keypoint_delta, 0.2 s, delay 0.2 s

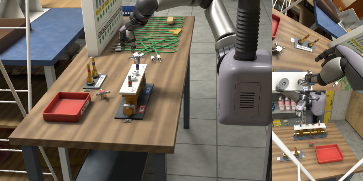R -59 507 1382, 0 100 -1, -67 0 74, 24, tips 12 14 105, 13 64 105, 5 37 62, -8 34 55. Base. Camera 1495, -3 44 90, 100 6 0

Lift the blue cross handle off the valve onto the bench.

R531502508495500502509500502t500500500i500500500m500500500r500500500 B500500500
